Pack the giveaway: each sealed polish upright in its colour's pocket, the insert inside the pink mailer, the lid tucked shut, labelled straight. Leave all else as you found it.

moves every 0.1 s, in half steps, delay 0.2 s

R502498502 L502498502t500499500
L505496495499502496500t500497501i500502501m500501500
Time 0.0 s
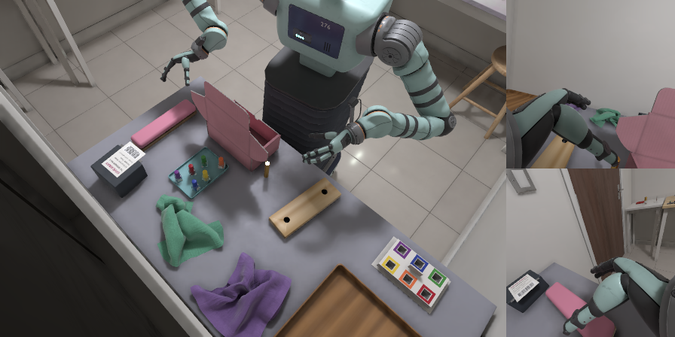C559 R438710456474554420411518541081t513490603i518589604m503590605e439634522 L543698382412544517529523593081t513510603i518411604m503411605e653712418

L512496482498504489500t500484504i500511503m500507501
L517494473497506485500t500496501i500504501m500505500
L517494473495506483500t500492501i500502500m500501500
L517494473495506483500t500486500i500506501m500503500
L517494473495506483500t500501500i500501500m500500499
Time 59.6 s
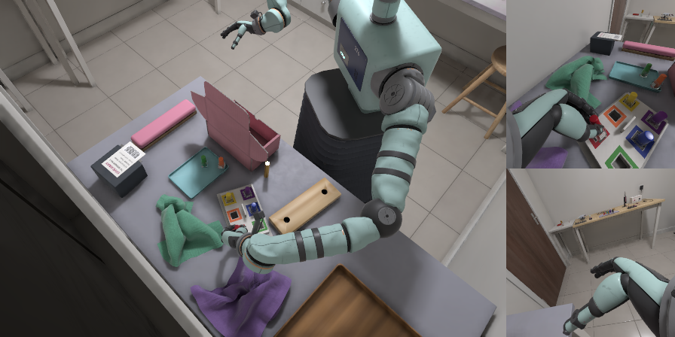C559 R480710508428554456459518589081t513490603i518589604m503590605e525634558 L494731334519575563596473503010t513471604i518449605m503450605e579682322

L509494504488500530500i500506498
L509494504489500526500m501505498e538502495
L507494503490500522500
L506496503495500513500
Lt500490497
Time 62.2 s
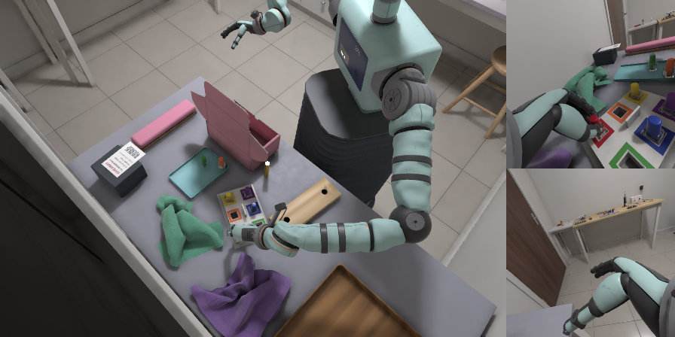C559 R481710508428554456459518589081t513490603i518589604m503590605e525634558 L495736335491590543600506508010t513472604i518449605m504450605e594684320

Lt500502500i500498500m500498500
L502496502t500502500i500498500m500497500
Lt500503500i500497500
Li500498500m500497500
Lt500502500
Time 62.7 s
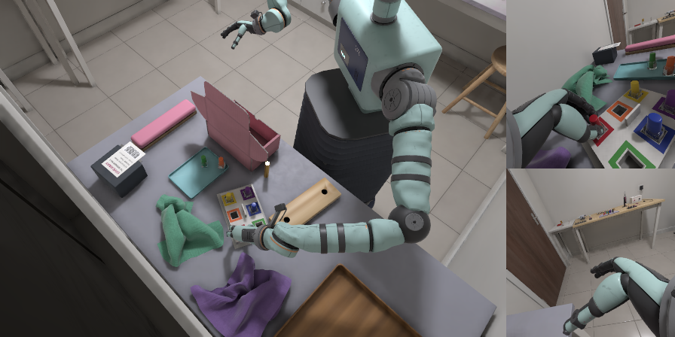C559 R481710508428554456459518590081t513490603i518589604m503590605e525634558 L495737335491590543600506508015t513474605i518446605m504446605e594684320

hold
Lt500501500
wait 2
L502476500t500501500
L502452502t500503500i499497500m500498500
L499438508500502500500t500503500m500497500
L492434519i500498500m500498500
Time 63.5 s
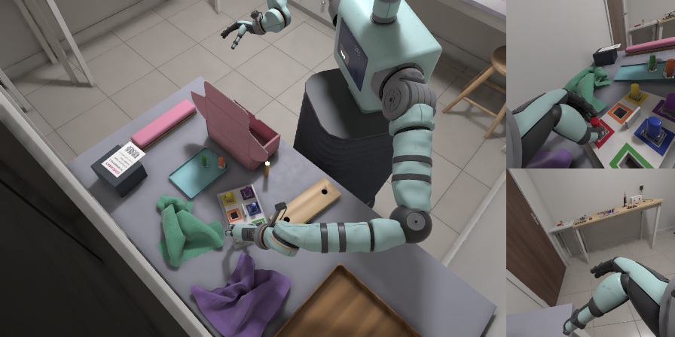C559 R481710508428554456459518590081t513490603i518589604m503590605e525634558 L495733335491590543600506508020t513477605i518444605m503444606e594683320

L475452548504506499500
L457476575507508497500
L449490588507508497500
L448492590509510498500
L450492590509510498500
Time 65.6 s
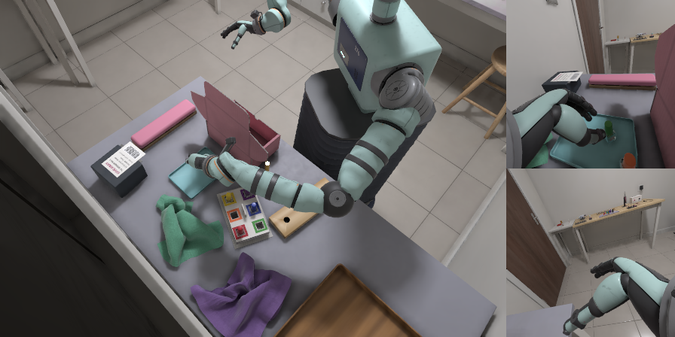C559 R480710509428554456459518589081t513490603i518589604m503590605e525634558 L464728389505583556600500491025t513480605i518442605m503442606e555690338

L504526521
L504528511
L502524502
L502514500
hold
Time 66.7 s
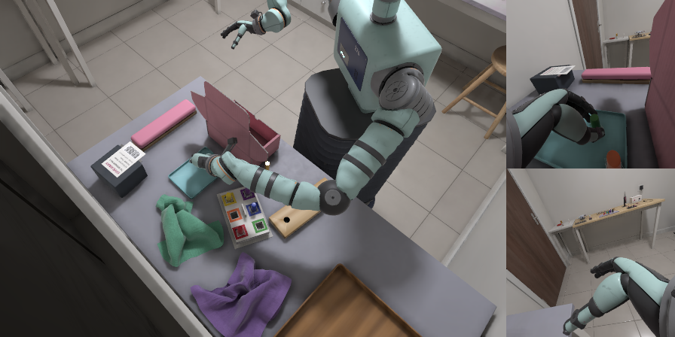C559 R481710509428554456459518589081t513490603i518589604m503590605e525634558 L465736395505583556600500491018t513476605i518444605m503446606e555695342

Lt500495500i500505500m500506500
Lt500499500i500501500m500501500
Lt500494498i499502499m500501498
Lt501490496i499505498m500503498
Lt501488496i499506498m500504498
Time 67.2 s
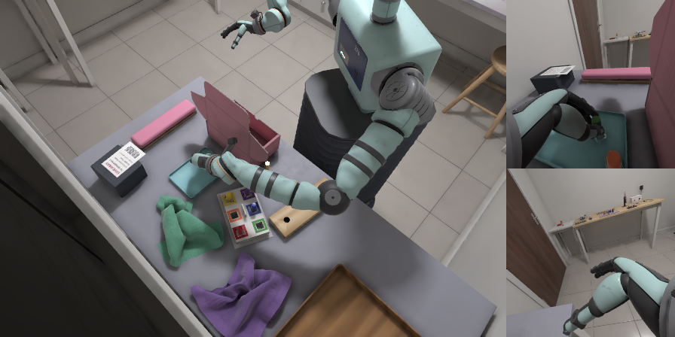C559 R481710509428554456459518589081t513490603i518589604m503590605e525634558 L465736395505583556600500491011t513473605i518448606m503450606e555695341

L502494500i500507498
L502482500m500505498
L502468500
L504460501
L504460501
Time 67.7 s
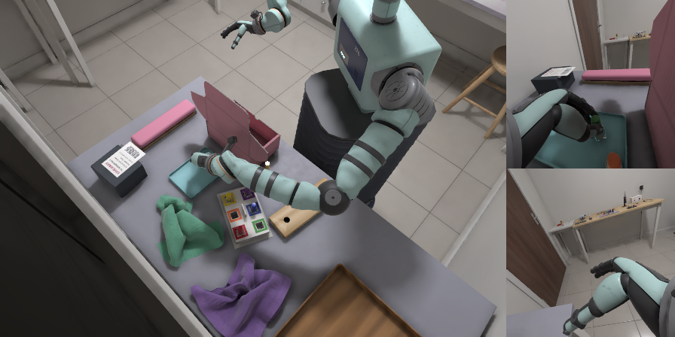C559 R480710509428554456459518589081t513490603i518589604m503590605e525634558 L465733395505583556600500491009t513471604i518449605m503450605e554694341

L502474498
hold
L502496500
hold
L502492500
L502470500
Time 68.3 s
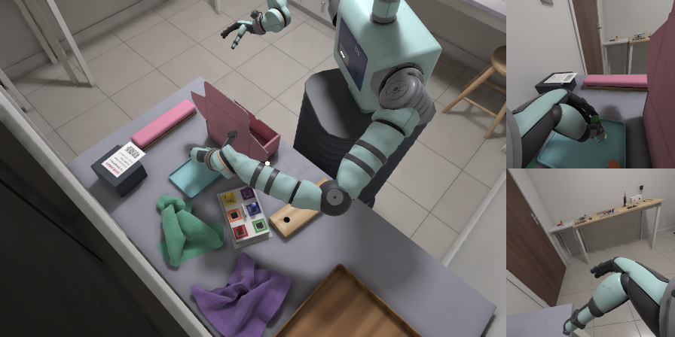C559 R480710509428554456459518589081t513490603i518589604m503590605e525634558 L465728395505583556600500491009t513471604i518449605m503451605e554691339

L505446495
L523442476500496500500
L542452451500492502500
L560472430500490502500
L571490418500490502500
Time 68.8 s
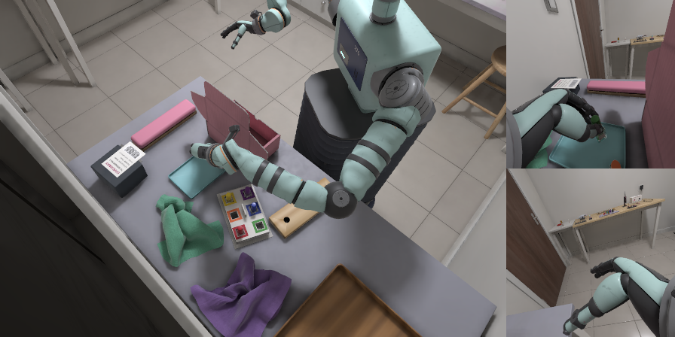C559 R480710509428554456459518589081t513490603i518589604m503590605e525634558 L468718391503583556600501494009t513471604i518449605m503451605e556687335

L574498412500488502500
L574502410498488502500
L574502412498488502500
L574500412500488502500
L574500412500488502500t500490497
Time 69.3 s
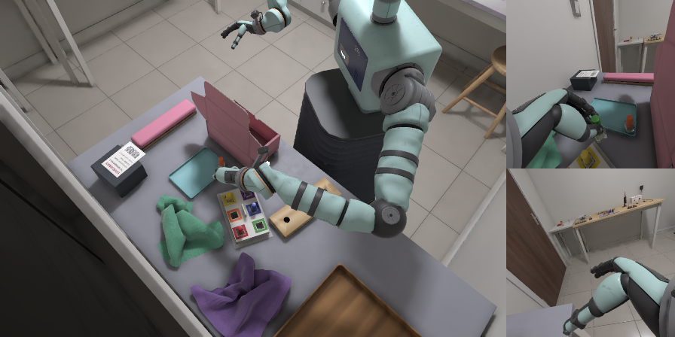C559 R481710508428554456459518589081t513490603i518589604m503590605e525634558 L486716368495584554600503505009t513471604i518449605m503451605e579680321

L574502412500488502500
L571504416498488502500
L564510422498488502500
L544530449
L521548475
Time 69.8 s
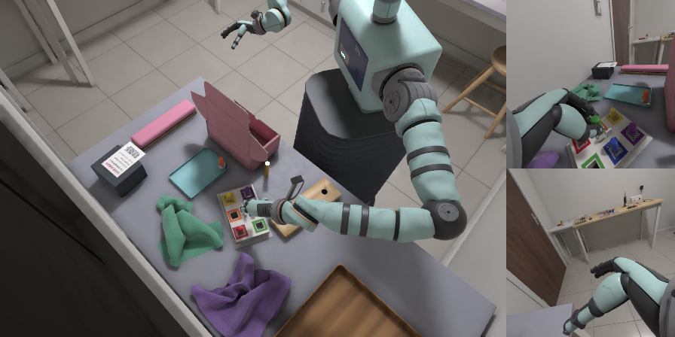C559 R481710508428554456459518589081t513490603i518589604m503590605e525634558 L505718345486584552598506517009t513471604i518449605m503451605e604667316

L508550491
L502542498
L502522502500498500500e494510501
Le494496499
L502496502498500500500
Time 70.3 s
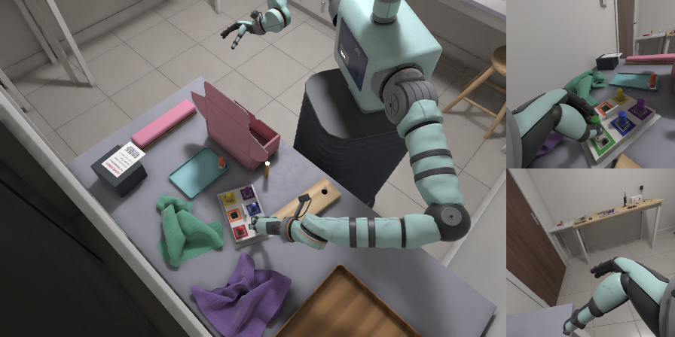C559 R480710508428554456459518589081t513490603i518589604m503590605e525634558 L510730339485584552598506519009t513471604i518449605m503451605e609673317

hold
hold
L502500500500498498500
L504502501501498496500
L504504501
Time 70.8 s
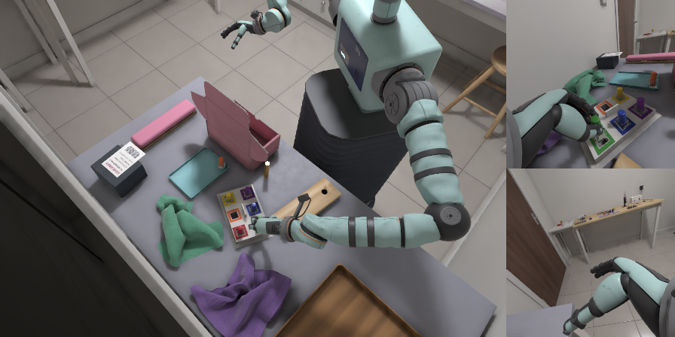C559 R481710508428554456459518590081t513490603i518589604m503590605e525634558 L510730339486584552598505519009t513471604i518449605m503451605e608672317

L502508500
L502512502t500490497i499508498m501504499
L502514502
L502516500
L502516500
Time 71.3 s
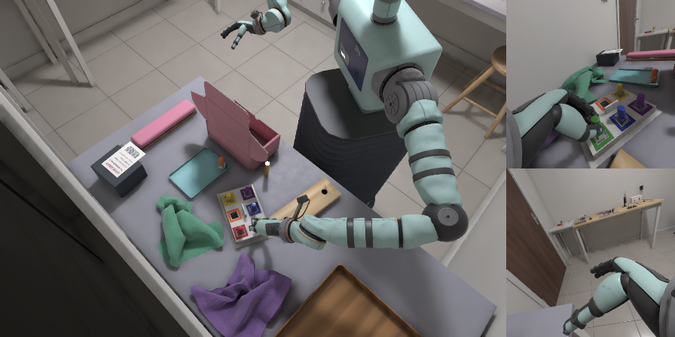C559 R481710508428554456459518589081t513490603i518589604m503590605e525634558 L510733340486584552598504520009t512471604i518449606m503451606e608673317

hold
L502500502
hold
hold
Lt500492498i500505498m500503499
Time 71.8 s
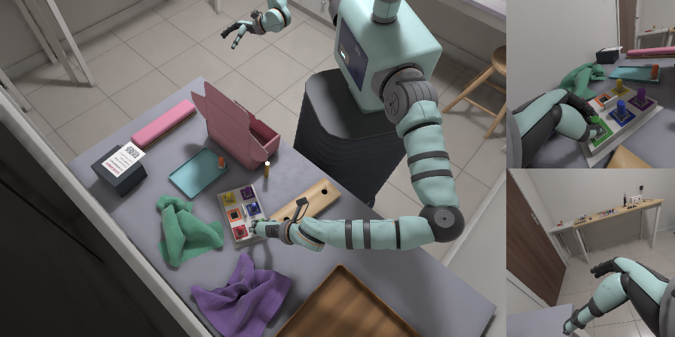C559 R481710508428554456459518590081t513490603i518589604m503590605e525634558 L510736340486584552598504520010t512472604i518449606m503450606e608676318

Lt500497499i500502499m500501499
Lt500501500i500499500m500499500
Lt500501500i500499500m500498500
Lt500502500i500498500m500498500
Lt500502500i500498500m500497500
Lt500504500i500496500m500495500
Li500497500
Lt501502500i500499500
hold
L502492500t501501500i500499500
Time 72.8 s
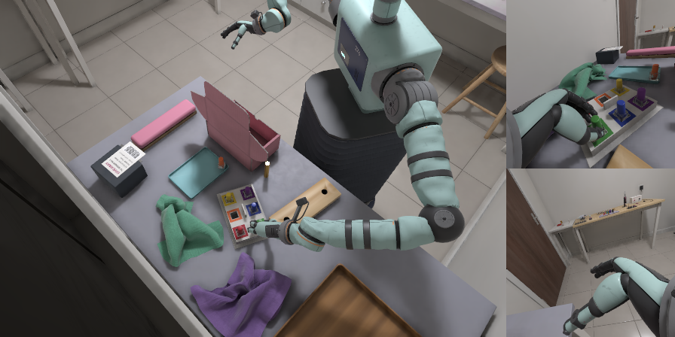C559 R481710508428554456459518589081t513490603i518589604m503590605e525634558 L510736340486584552598504520020t512477605i518444606m503444606e608676318

L502474500t500501500i500499500
L502452502t500502500i500498500m500498500
L496438511500504500500t500503500i500498500
L485436524500510498500
L467454545500522498500
L453478566500532498500
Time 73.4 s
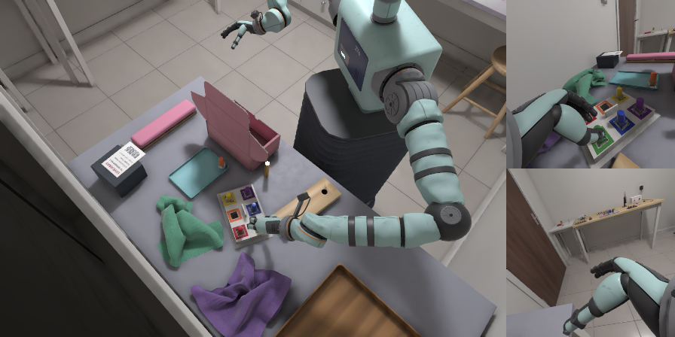C559 R481710508428554456459518590081t513490603i518589604m503590605e525634558 L509726341488585552598503518025t513479605i518442606m503442606e607668317

L447492575502536498500
L445494575502536498500
L447494575502536500500
L449492578500536500500
L449492578500536498500
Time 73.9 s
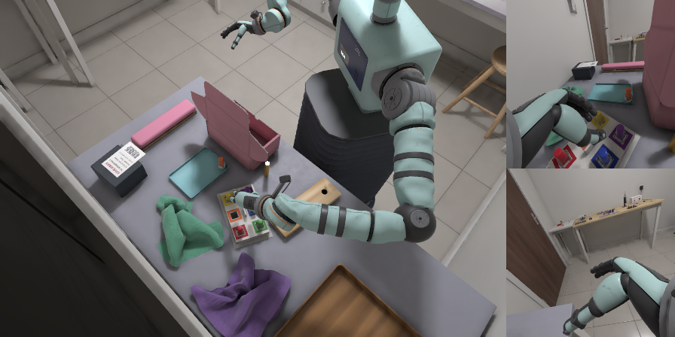C559 R480710508428554456459518590081t513490603i518589604m503590605e525634558 L496722359506584554599501487026t513480605i518442606m503442606e586681320

L447494577500534498500
L445506577502530498500
L447518575500526500500
L460526562500516500500
L473526544
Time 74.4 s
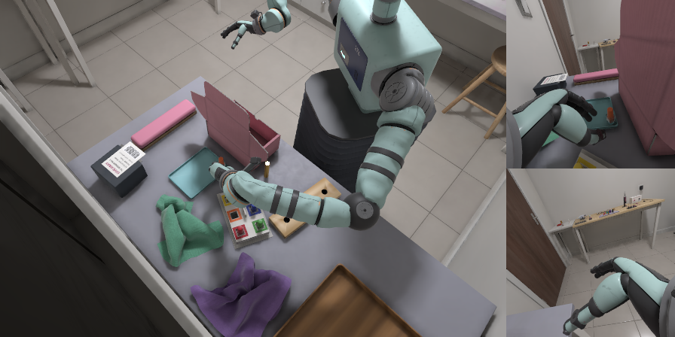C559 R481710509428554456459518590081t513490603i518589604m503590605e525634558 L483722378523583551591500459026t513480605i518442606m503442606e564687330

L490516522500500502500
L499504506500500502500
L502498498
hold
hold
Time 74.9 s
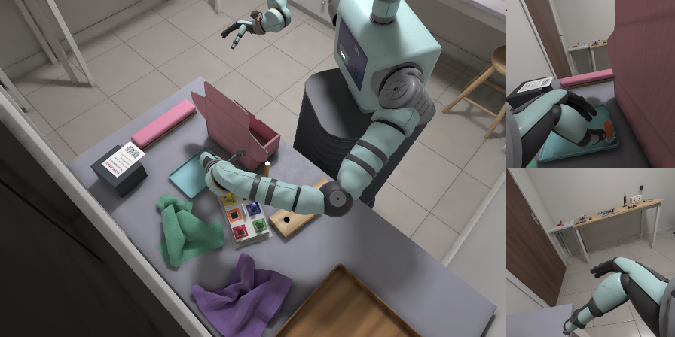C559 R481710509428554456459518589081t513490603i518589604m503590605e525634558 L476728388527583549587500451026t513480605i518442606m503442606e555690338

hold
hold
L502496498
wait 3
L512504514
L519512526
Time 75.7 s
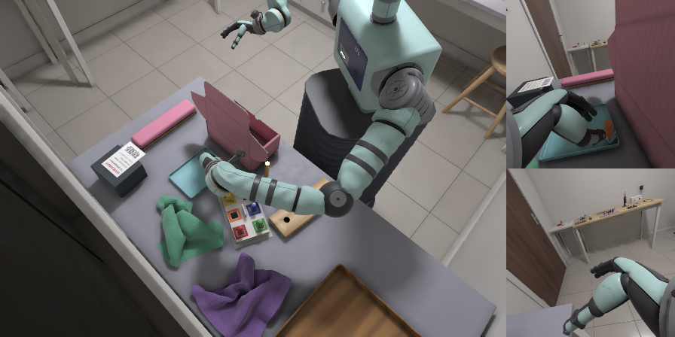C559 R481710509428554456459518589081t513490603i518589604m503590605e525634558 L476727388527583549588500452026t513480605i518442606m503442606e555690338

L518520526
L513524519
L508528510
L504526503
L502514500
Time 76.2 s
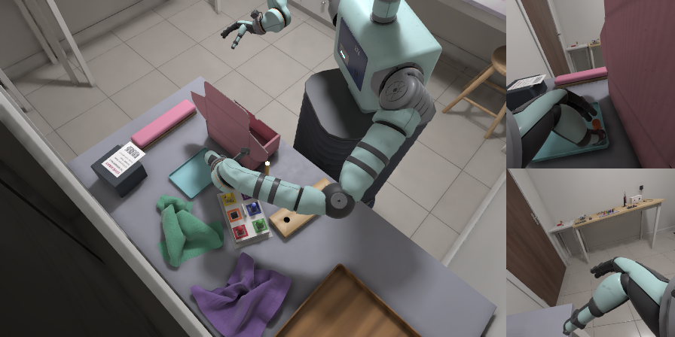C559 R481710509428554456459518589081t513490603i518589604m503590605e525634558 L479733393527583549588500452026t513480605i518442606m503442606e557693338

hold
hold
Lt500496500i500504500m500504500
L502498500t500494500i500506500m500506500
Lt500494500i500507500m500506500
Lt500495500i500507499m500507499
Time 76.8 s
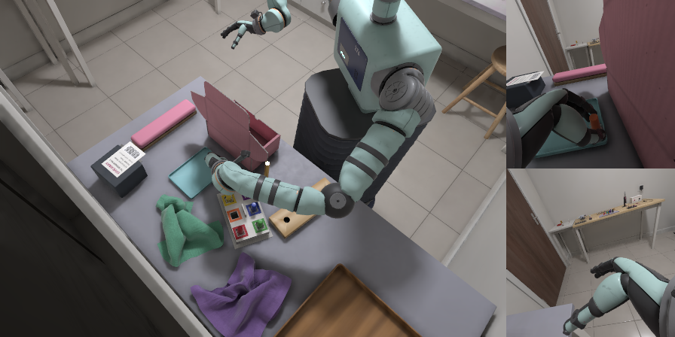C559 R481710509428554456459518589081t513490603i518589604m503590605e525634558 L479736393527583549588500452022t513479605i518443606m503444606e557695340

Lt500495500i500507499m500507499
Lt500500499i500506500m500501500
Lt500496498i500502499m500501499
Lt501491497i499503498m500502498
Lt501488497i499504497m500503498
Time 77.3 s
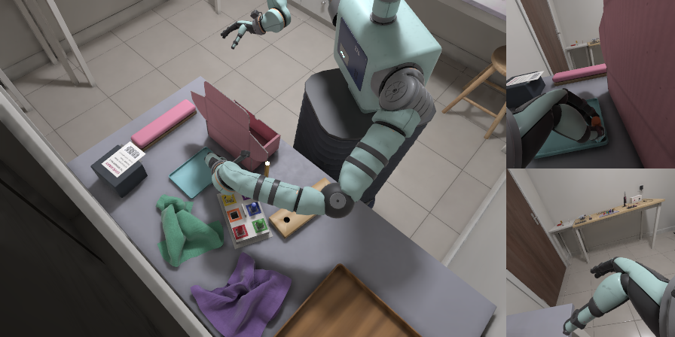C559 R481710509428554456459518589081t513490603i518589604m503590605e525634558 L479736393527583549588500452012t513475605i518451606m503450606e557695340

Lt501492498i500504498
L502494500
L502480500i500505499m501503499
L502466500
L502460500
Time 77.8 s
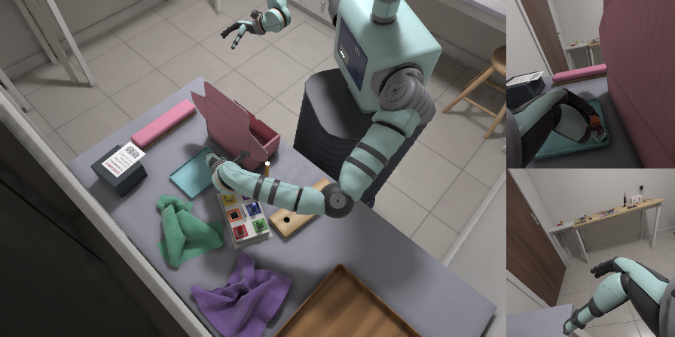C559 R480710509428554456459518589081t513490603i518589604m503590605e525634558 L479736393527583549588500452010t513473604i518450605m503450605e557695340

L502462500
L502474498
hold
hold
hold
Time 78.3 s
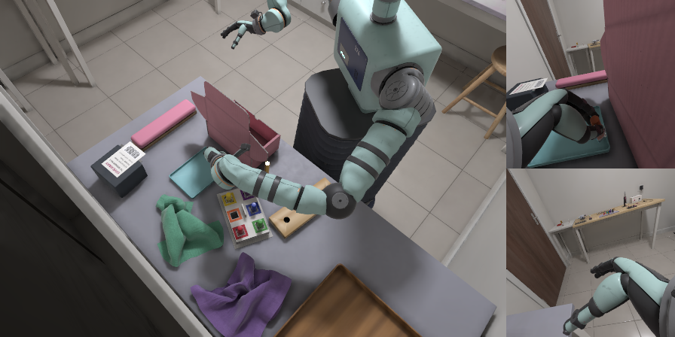C559 R481710509428554456459518589081t513490603i518589604m503590605e525634558 L479728393527583549588500452010t513473604i518450605m504450605e556691337

L502474500
L505452497
L508444479500492500500
L514448458498484502500
L521466431498476502500
L525488413498470502500t500494499
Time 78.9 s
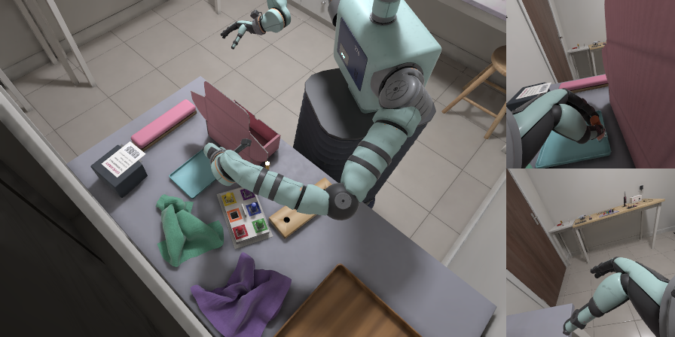C559 R480710509428554456459518589081t513490603i518589604m503590605e525634558 L480719390525583550590500456010t513473604i518450605m504450605e560685332

L526500405498468502500
L527502403498468502500
L526500405498468502500e563472469
L527502410496468501500e560470475
L526510417496470501500
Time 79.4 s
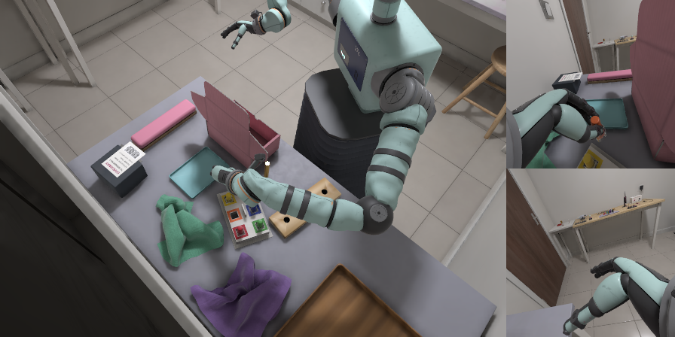C559 R481710508428554456459518589081t513490603i518589604m503590605e525634558 L486717366508585552599501483010t513473604i518450605m504450605e578679321

L522520429498476500500
L512534458498486500500
L505546485498494500500
L502544498
L502534502
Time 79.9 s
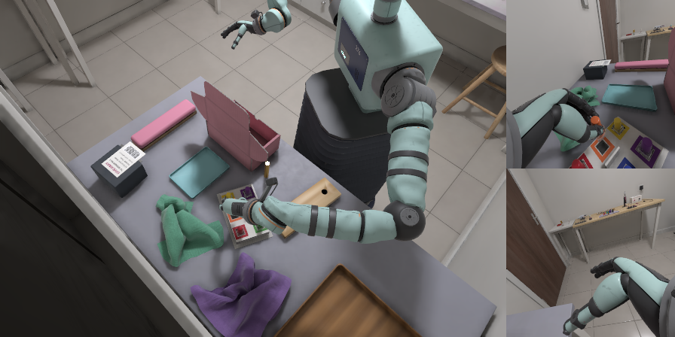C559 R481710508428554456459518590081t513490603i518589604m503590605e525634558 L490723348497586551600501504010t513473604i518450605m504451605e587679319

L502518502
hold
hold
hold
hold
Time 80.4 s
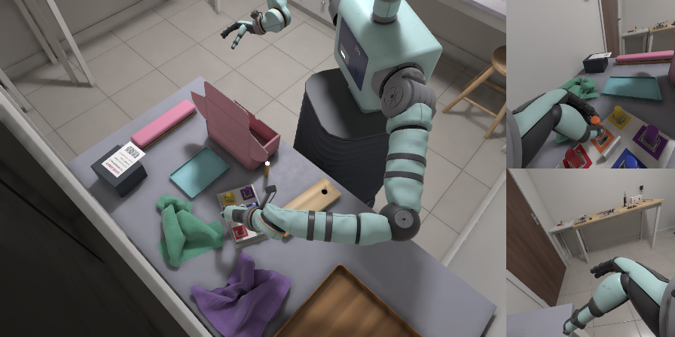C559 R481710508428554456459518589081t513490603i518589604m503590605e525634558 L490730348497586551600501504010t513473604i518450605m504451605e587682320

hold
L502496502
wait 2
L500500502501502496500
L500502502501502492500t501493498m500502499
L500506500501502494500
L500508500
L502510500
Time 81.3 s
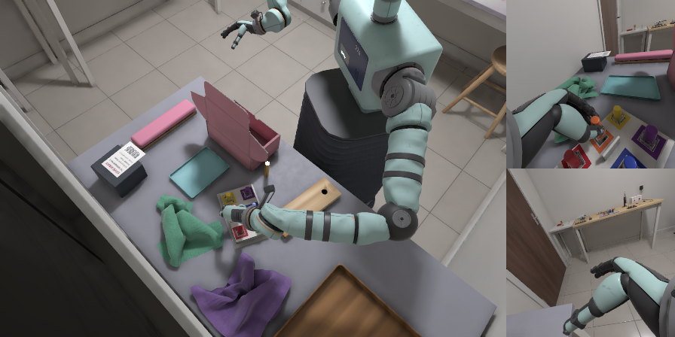C559 R481710508428554456459518590081t513490603i518589604m503590605e525634558 L490731348501586551600497503010t513473604i518450605m504450605e585683321

L502512500
L502516500
L502516502
L502510502
hold
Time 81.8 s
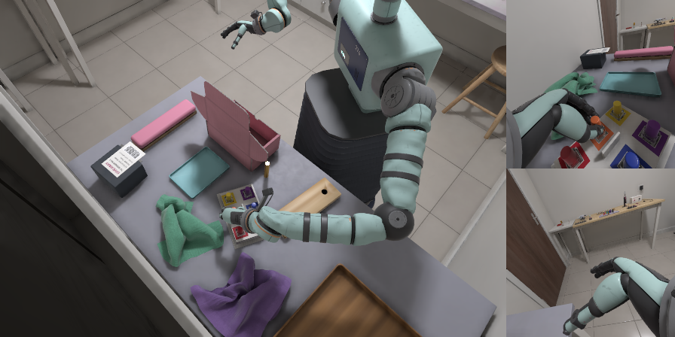C559 R481710508428554456459518589081t513490603i518589604m503590605e525634558 L490735348501586551600497503010t513473604i518450605m504450605e585685322

hold
L502496500
Lt501495499i499504499m500501500
Lt500498500i500501500
Lt500501500i500499500m500499500
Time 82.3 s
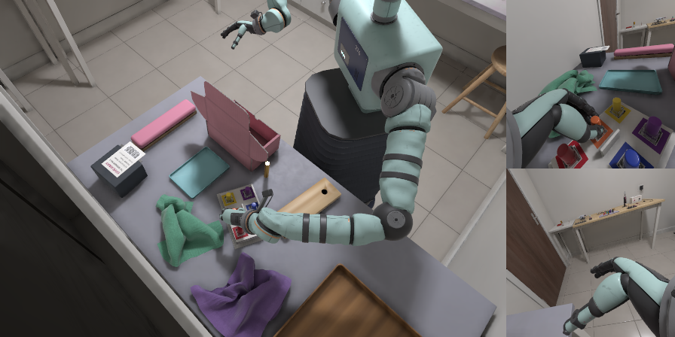C559 R481710508428554456459518589081t513490603i518589604m503590605e525634558 L490736348501586551600497503010t513473604i518450605m504450605e585686322

Lt500501500
Lt500502500i500498500m500498500
Lt500502500i500497500m500497500
Lt500503500i500497500m500497500
Lt500501500i500497500m500497500
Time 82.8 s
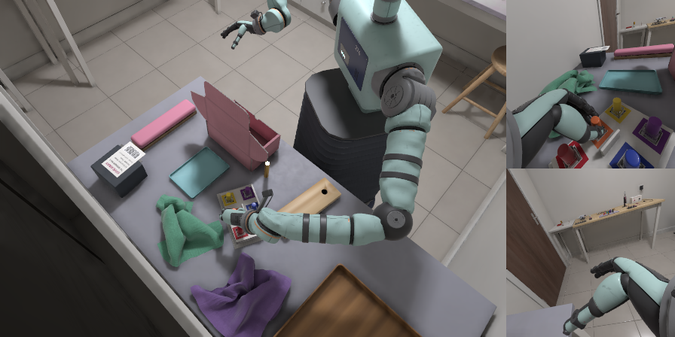C559 R481710508428554456459518589081t513490603i518589604m503590605e525634558 L490736348501586551600497503014t513475605i518449606m504449605e585686322

hold
Lm500498500
L502494500
L502474500
L504456501500496500500i500501500m500501500
L508452500504484501500m500501500
L515458499509474504500t500498500i500502500m500502500
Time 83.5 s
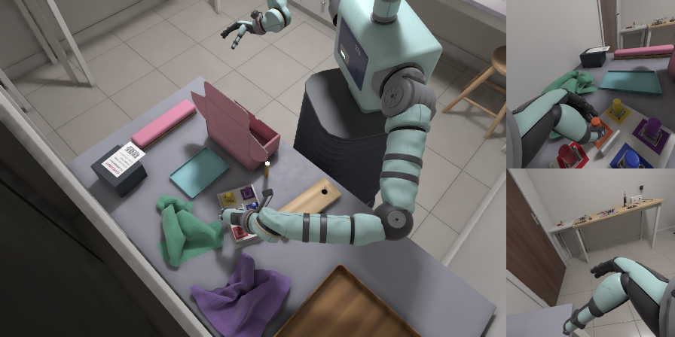C559 R481710508428554456459518590081t513490603i518589604m503590605e525634558 L490734348501586551600497503020t513477605i518445606m503444605e585684321

L529478497511468506500
L539498497511466506500t500497500i500502500m500502500
L539506497511468506500t500496499i500504499
L535506498509474506500t500499500i500501500
L520502500506484503500
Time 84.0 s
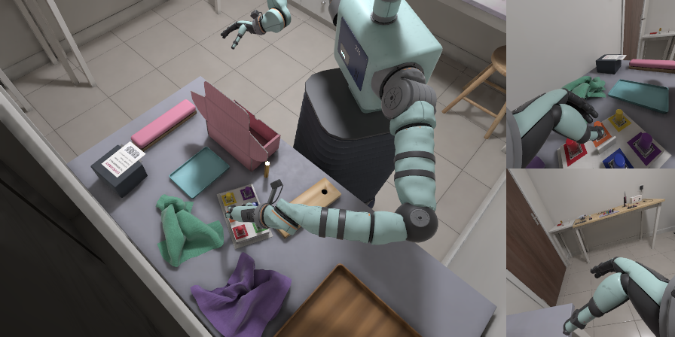C559 R481710508428554456459518589081t513490603i518589604m503590605e525634558 L496727347483581556596500529015t513474605i518447606m503447605e598675317

L508498501
hold
hold
L502518502
L502538502
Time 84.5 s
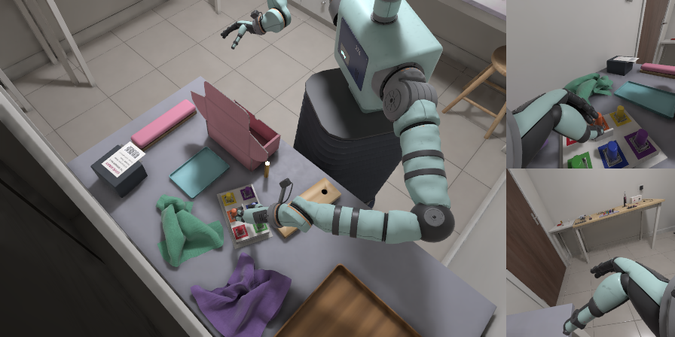C559 R481710508428554456459518590081t513490603i518589604m503590605e525634558 L499728347476579557592500539013t513474605i518448606m504447605e601674317

L502542502
L499536504
L498524510
L497510516
L498502512
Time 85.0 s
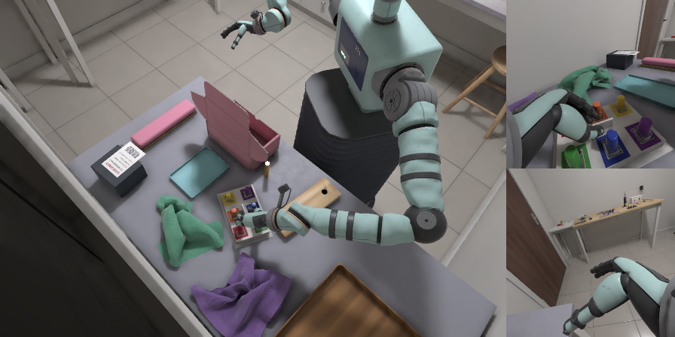C559 R481710508428554456459518589081t513490603i518589604m503590605e525634558 L499737348476579557592500539014t513474605i518448606m504447605e600680319

hold
hold
Lt500497500i500504500m500503500
Lt500495500i500506500m500505500
Lt500494500i500507500m500505500
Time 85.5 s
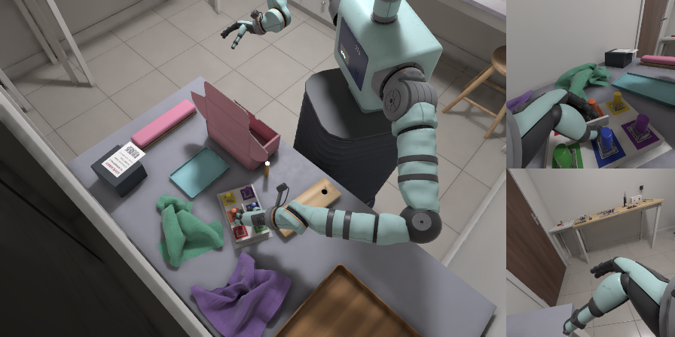C559 R481710508428554456459518589081t513490603i518589604m503590605e525634558 L498739350476579557592500539013t513474605i518448606m504448605e599683319

Lt500494500i500507500m500505500
Lt500495500i500506499m500505500
Lt500499500i500502499m500505500
Lt500494498i499505498m500501499
Lt501488495i499507497m500501498
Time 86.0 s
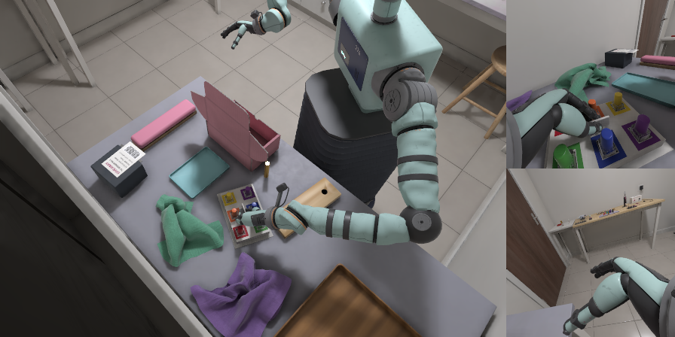C559 R481710508428554456459518589081t513490603i518589604m503590605e525634558 L498739350476579557592500539002t513468605i518455606m503454606e599683319

Lt501483493i499510496m500503497
hold
Lt501486495i498511496
hold
hold
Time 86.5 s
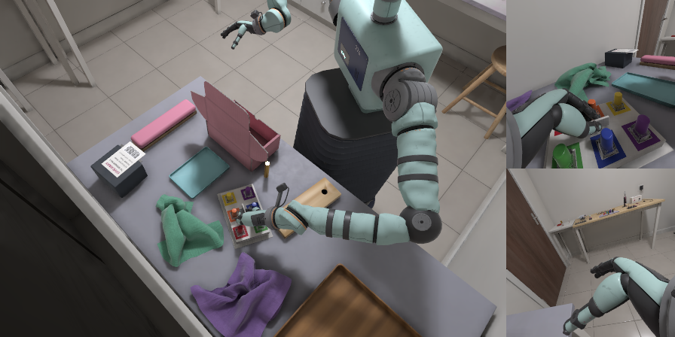C559 R481710508428554456459518589081t513490603i518589604m503590605e525634558 L498739350476579557592500539000t513467604i519456606m503454605e599683319

L502484502
L502470502
L502462500
L504460499
L507460497
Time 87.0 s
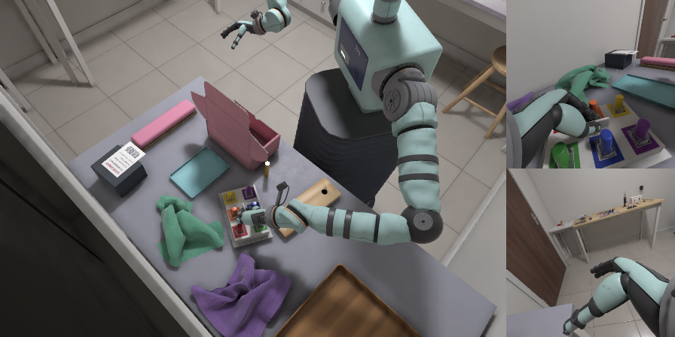C559 R480710508428554456459518590081t513490603i518589604m503590605e525634558 L498736350476579557592500539000t512467605i517456606m503454605e600681319

L512456492
L519446485
L524438478
L527434477t503485494i500510496
L527436477
